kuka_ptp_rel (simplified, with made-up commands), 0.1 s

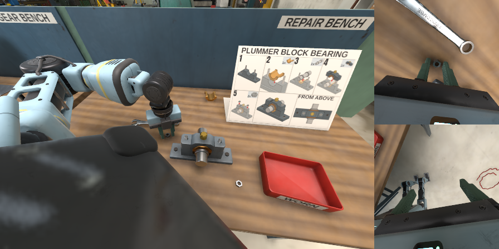R joints 44 115 18 124 129 -101 39, 310 -381 255, 0 0 -100, 0 -100 0, 110. L joints 121 82 -93 138 88 -88 120, 346 340 13, 0 -1 -100, 90 -43 0, 30. Torso joints 363. Base. Head 46 47. Camera 185 58 404, 47 50 -73, 72 -69 0

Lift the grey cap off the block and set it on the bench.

L: PTP_REL {A1 0.45, A2 0.01, A3 0.51, A4 0.02, A5 0.74, A6 -0.60, A7 -0.01}
